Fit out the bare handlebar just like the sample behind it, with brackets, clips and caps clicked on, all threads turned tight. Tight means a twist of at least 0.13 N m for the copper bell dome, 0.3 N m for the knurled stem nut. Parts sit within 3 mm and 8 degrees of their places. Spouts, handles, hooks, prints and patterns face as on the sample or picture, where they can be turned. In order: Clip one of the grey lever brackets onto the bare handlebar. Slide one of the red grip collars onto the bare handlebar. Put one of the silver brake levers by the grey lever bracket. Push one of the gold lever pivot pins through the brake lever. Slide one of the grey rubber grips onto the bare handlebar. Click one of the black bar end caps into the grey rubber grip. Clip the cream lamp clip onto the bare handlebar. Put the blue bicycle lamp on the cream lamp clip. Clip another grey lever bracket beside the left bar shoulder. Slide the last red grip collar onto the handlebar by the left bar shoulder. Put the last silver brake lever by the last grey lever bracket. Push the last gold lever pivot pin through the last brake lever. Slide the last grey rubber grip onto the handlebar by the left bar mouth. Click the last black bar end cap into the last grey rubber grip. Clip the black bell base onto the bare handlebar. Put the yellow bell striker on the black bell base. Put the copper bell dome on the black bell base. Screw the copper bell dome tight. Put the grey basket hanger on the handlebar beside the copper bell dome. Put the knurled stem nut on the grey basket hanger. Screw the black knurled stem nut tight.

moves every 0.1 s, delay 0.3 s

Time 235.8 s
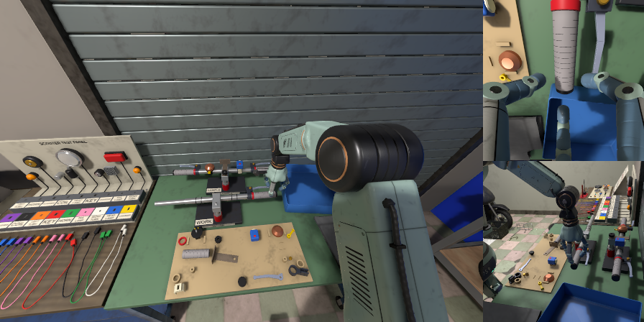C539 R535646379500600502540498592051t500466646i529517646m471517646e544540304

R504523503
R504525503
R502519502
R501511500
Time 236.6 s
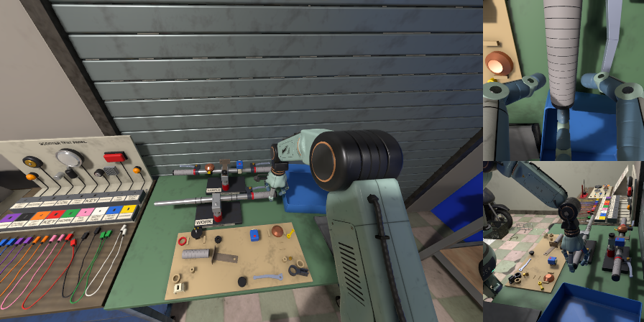C539 R537657380500600501540499591051t500466646i529517646m471517646e544545308

hold
Rt500504500
Rt500504500i496498500m504498500
Rt500504500i496498500m504498500
Rt500504500i496498500m504498500
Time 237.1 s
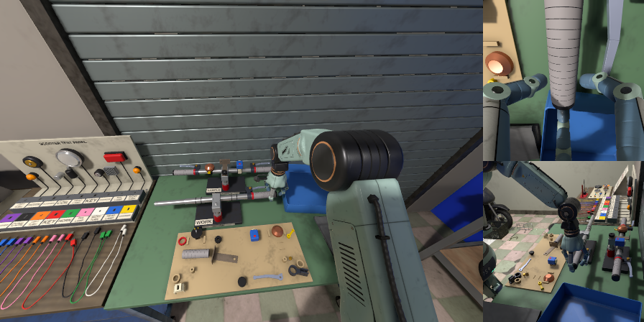C539 R537657380500600501540499591046t500469646i527515646m473515646e544545308

Rt500504500i496498500m504498500
Rt500504500i496498500m504498500
Rt500499500i501500500m504498500
Ri501500500m504497500
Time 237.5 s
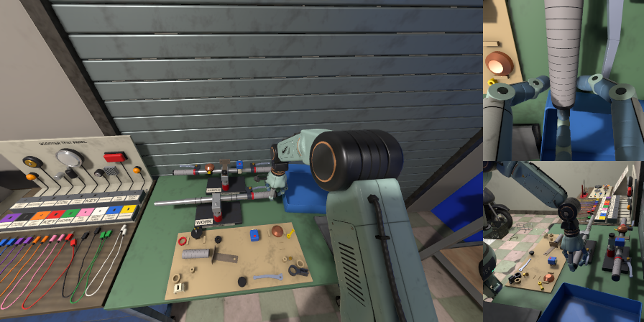C539 R537657380500600501540499591037t500473646i523513647m478513646e544545308

Rt500508498i490494496m508495497
Rt500521491i474485486m522487486
Rt500526487i468482479m529483479
Ri471482480
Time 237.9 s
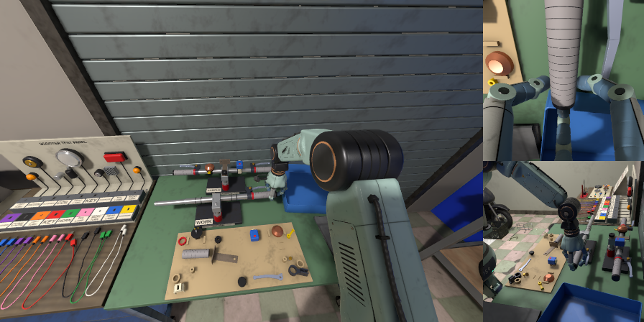C539 R537657380500600501540499591034t500473647i523513647m481511647e544545308

Rt500526486i468480477m530482478
Rt500529484i466478473m533480474
Rt500531481i463476469m535479470
hold
R498500501
R497502501
R496504500
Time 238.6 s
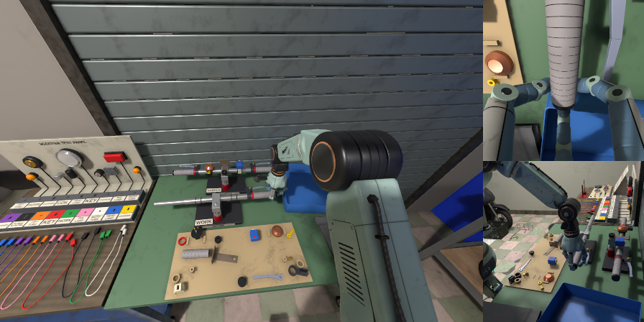C539 R537657380500600501540499592026t500478645i519512646m484510645e544545308

R495505500
hold
Rt500530482m534479472
hold
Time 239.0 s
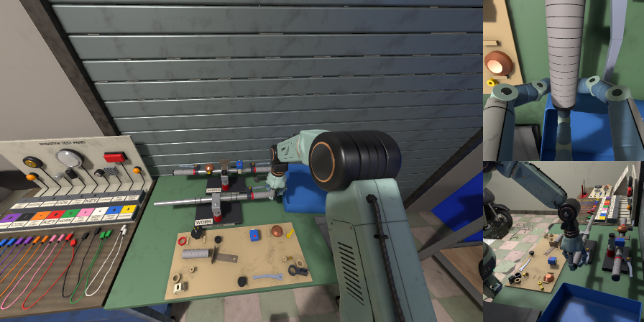C539 R537658380500600502540499592026t500479645i518513645m484510645e543545309

hold
R493509500
R491514500
R491514500
hold
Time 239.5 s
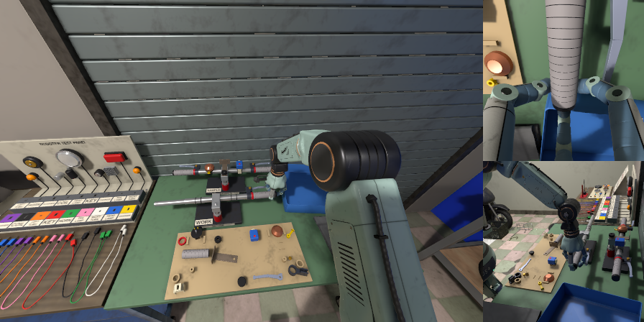C539 R536658380500600502540498592026t500479645i518513645m484510645e543545308

hold
R490517500
R487521500
R487521500i466475471
